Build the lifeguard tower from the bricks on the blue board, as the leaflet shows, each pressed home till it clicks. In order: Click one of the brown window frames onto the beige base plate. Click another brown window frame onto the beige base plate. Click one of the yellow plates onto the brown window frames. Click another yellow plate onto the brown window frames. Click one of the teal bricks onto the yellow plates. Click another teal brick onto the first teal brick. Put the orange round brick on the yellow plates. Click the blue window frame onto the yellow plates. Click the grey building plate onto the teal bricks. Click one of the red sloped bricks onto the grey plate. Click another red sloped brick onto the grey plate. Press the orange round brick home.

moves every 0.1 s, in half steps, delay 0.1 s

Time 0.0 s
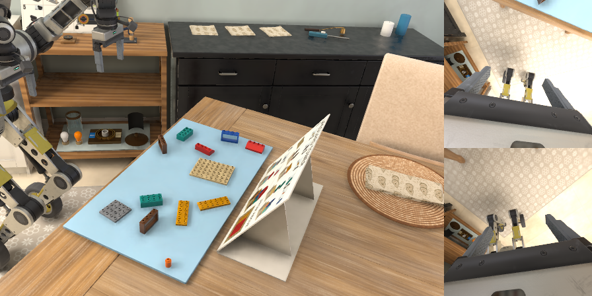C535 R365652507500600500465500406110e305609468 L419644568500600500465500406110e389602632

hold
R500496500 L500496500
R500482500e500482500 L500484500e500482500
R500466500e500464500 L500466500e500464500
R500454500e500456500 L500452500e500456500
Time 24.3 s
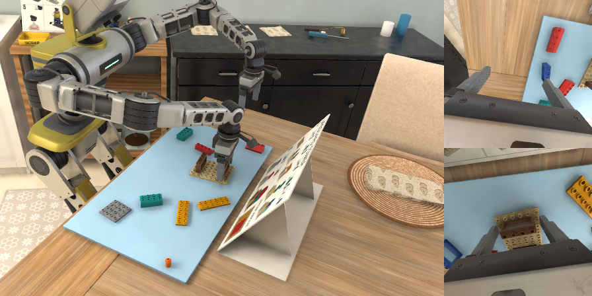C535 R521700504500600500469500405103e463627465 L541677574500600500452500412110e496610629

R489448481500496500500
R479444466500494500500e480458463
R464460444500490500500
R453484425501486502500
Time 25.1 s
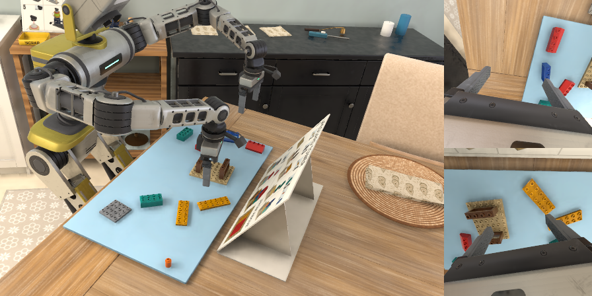C535 R507688483500600500483501402110e449618444 L541677574500600500452500412110e496610629

R450520420500486500500
R449520423501486502500e441504453
R456520432499486503500
R467518447500490500500
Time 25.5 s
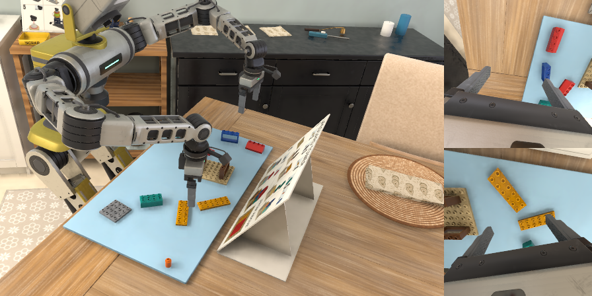C535 R496693466500600500494500400110e436619431 L541677574500600500452500412110e496610629

R479522466500494500500
R488522479
R494514492498498501500
hold
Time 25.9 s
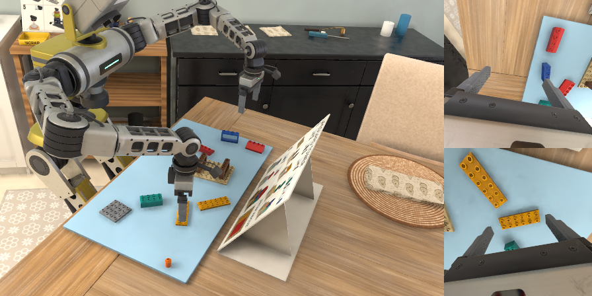C535 R491698457500600500500500400110e429621427 L541677574500600500452500412110e496610629

R500500500500500500500
hold
hold
R500514500
R498526501
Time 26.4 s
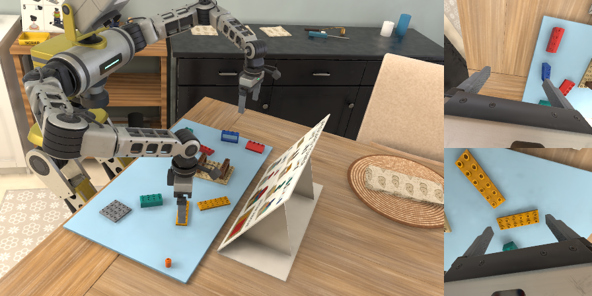C535 R491699457500600500500500400110e429622427 L541677574500600500452500412110e496610629

R498528501
R500524500
R500516500
R500508500
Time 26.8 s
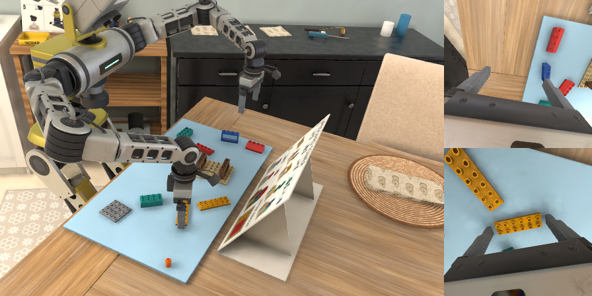C535 R490704457500600500500500400110e430624427 L541677574500600500452500412110e496610629

hold
hold
R500500500500500500460
R500500500500500500460
R500500500500500500460
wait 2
R500500500500500500460
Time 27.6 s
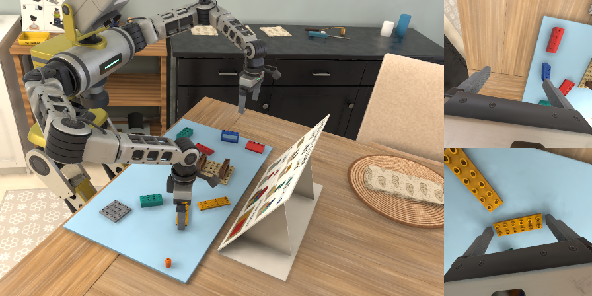C535 R490704457500600500500500400109e430624427 L541677574500600500452500412110e496610629

R500500500500500500490
R500500500500500500490
R500500500500500500490
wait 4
R500480500
R502460504500504500500
R506458513500514500500
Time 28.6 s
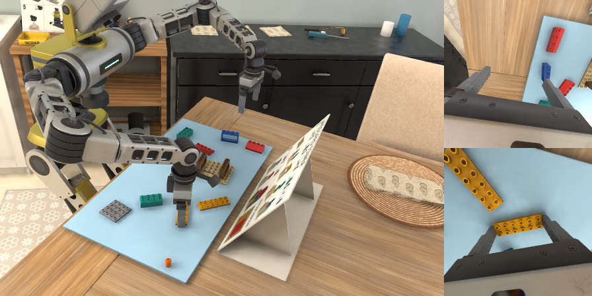C535 R490703457500600500500500400095e430624427 L541677574500600500452500412110e496610629

R508470521500524500500
R511482528500532500500
R513488531500536500500e523488515
R513490531500536500500e524486517
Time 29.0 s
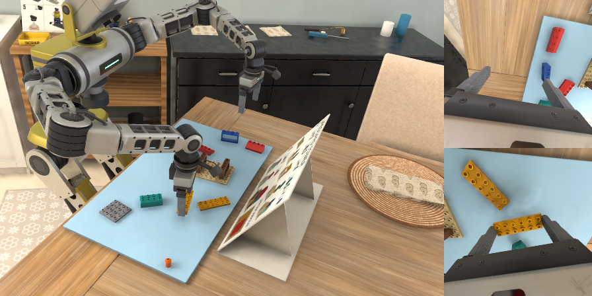C535 R492696461500600500484500401095e431621428 L541677574500600500452500412110e496610629

R512490530500536500500
R512492530500536500500
R513490531500536500500
R513490531502536499500
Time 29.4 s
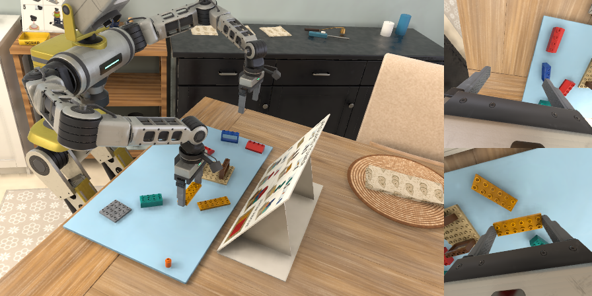C535 R495694468500600500457500410095e436619432 L541677574500600500452500412110e496610629

R515490531502536499500
R515490531500536500500
R513490531500536500500
R512490530500536500500
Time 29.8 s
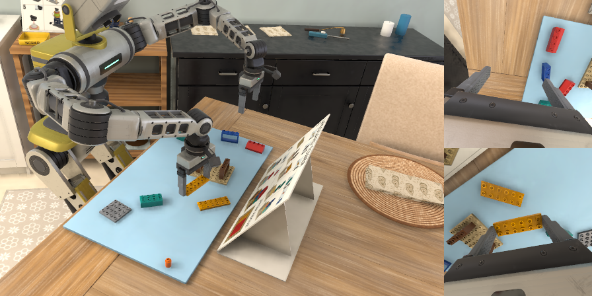C535 R498692475500600500434500424095e441618435 L541677574500600500452500412110e496610629

R512490530500536500500
R513492531500536500500
R513492531500536500500e520488523
R513490531500536500500
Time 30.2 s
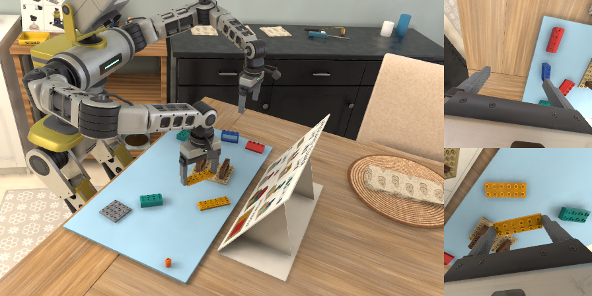C535 R501690481500600500416500445095e445616440 L541677574500600500452500412110e496610629

R513490531500536500500
R513492531500536500500
R513492531500536500500
R513494531502536499500
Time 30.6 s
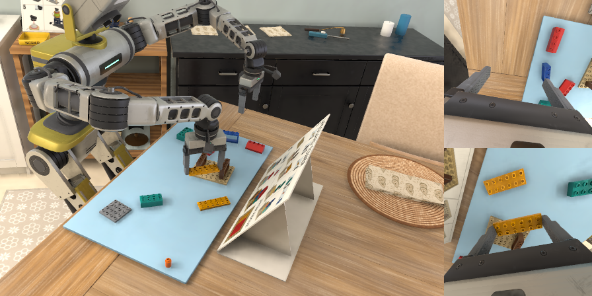C535 R504688488499600500405499470095e449614445 L541677574500600500452500412110e496610629

R512496530502536499500
R512498530500536500500
R513496531500536500500
R513496531500536500500
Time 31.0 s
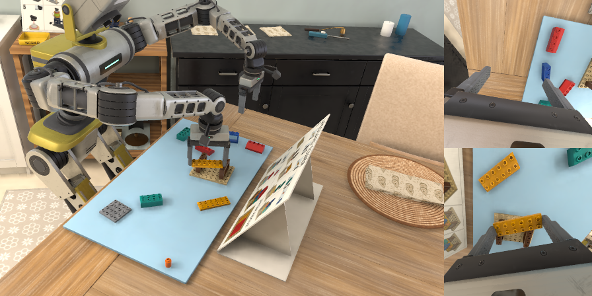C535 R506687495500600500400500497095e453614450 L541677574500600500452500412110e496610629

R512496530499534498500
R510500526500530500500
R509506522500526500500
R505516515500516500500
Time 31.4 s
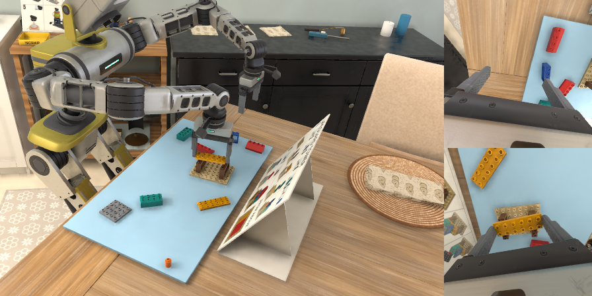C535 R509686501500600500403500522095e456613455 L541677574500600500452500412110e496610629

R503524507500508500500
R503520501
R500514500
Re502496504
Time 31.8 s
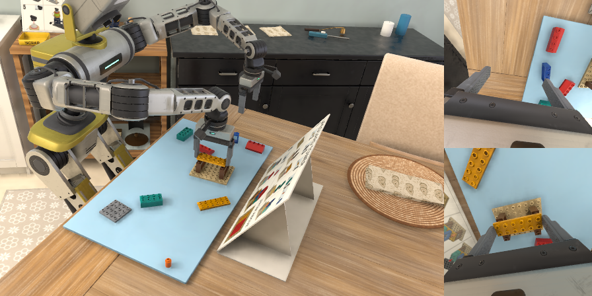C535 R510690503500600500405499531095e458615457 L541677574500600500452500412110e496610629

hold
hold
hold
hold
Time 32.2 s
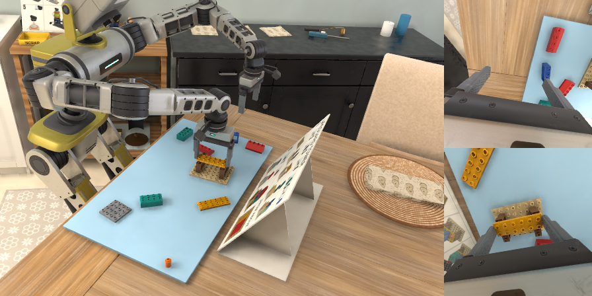C535 R510691503500600500405500530095e458615458 L541677574500600500452500412110e496610629

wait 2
R500504500
R498506501
hold
R500502500
hold
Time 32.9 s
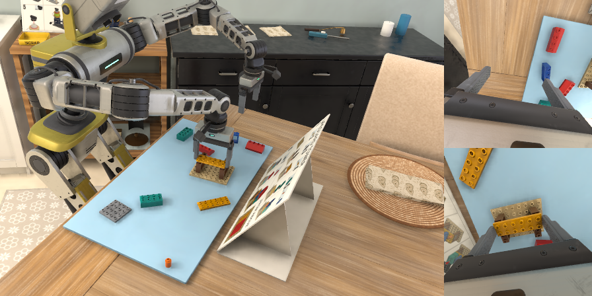C535 R510691503500600500405500531095e458615458 L541677574500600500452500412110e496610629

hold
R500502500
R500504500
R500508500
R500510500
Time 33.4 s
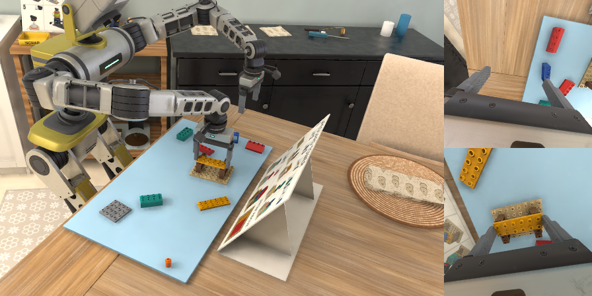C535 R510692503500600500405500531095e458616458 L541677574500600500452500412110e496610629

R500512500
R500514500
R500516500
R500516500
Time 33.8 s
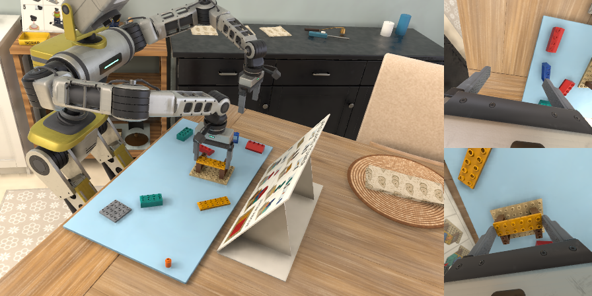C535 R510693503500600500405500531095e458616458 L541677574500600500452500412110e496610629

hold
R500514500
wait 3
R500506500
R500500500500500500515
hold
R500498500
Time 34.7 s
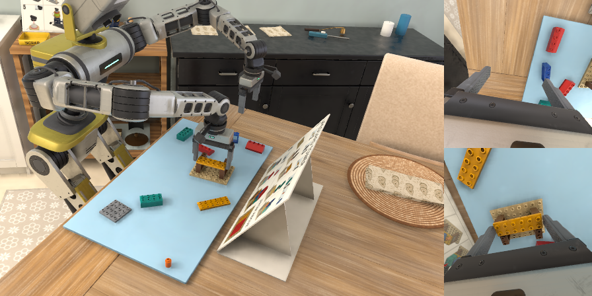C535 R510693504500600500405500531110e458616458 L541677574500600500452500412110e496610629

hold
R500496500
R500482500
R500466496500498500500
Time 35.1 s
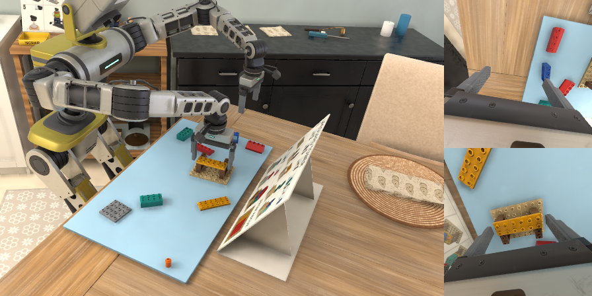C535 R510692504500600500405500531110e458616458 L541677574500600500452500412110e496610629

R502464481500490500500
R502472468501480502500
R504490454501474502500
R505506446500470500500
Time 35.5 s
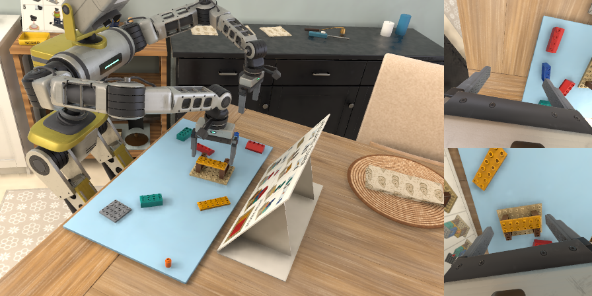C535 R510686499499600501402499521110e456613455 L541677574500600500452500412110e496610629

R505518442500468500500
R506520444500466500500
R506520444499466498500
R506518444499468498500
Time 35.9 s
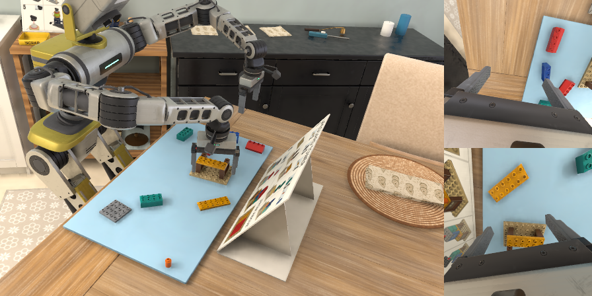C535 R511689486500600500400500496110e453616449 L541677574500600500452500412110e496610629

R505520442500468500500
R506520444500468500500
R505518451500472500500
R504518462500478500500
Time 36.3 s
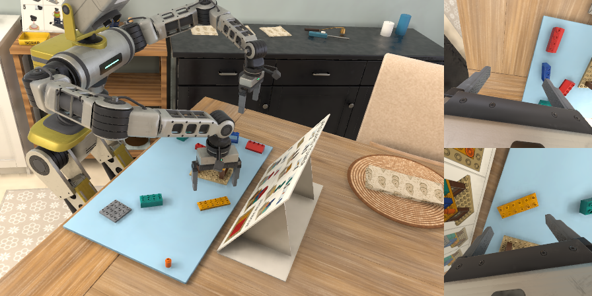C535 R512693474500600501404500473110e450620444 L541677574500600500452500412110e496610629

R503520474498486501500
R501522484498492501500
R499516494499496498500
R499506498
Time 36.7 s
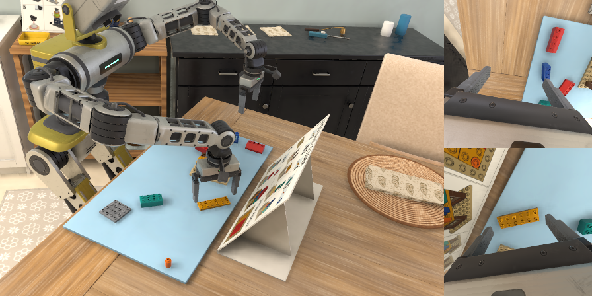C535 R513698469500600500407500463110e449623442 L541677574500600500452500412110e496610629

R500500500500500500500
hold
hold
hold
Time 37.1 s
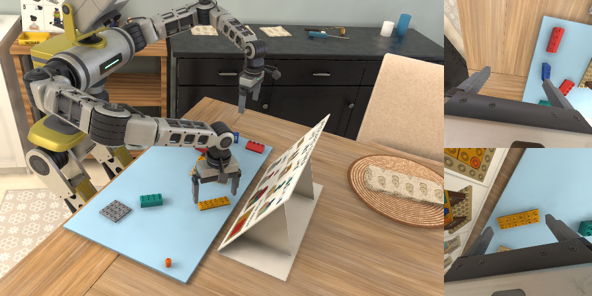C535 R513698469500600500407500463110e449623442 L541677574500600500452500412110e496610629

R500512500
R501524497
R499530498
R500526500
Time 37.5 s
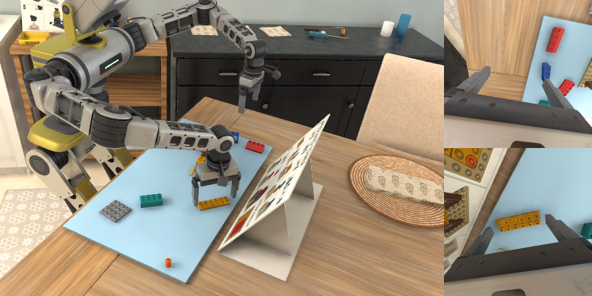C535 R513701469500600500407500463110e449625443 L541677574500600500452500412110e496610629

R500516500e504502505
R500508500
hold
hold
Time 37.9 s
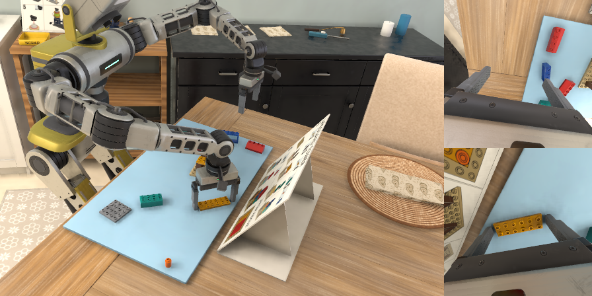C535 R513704469500600500407500463110e450626443 L541677574500600500452500412110e496610629

R500500500500500500460
R500500500500500500460
R500500500500500500460
R500500500500500500490
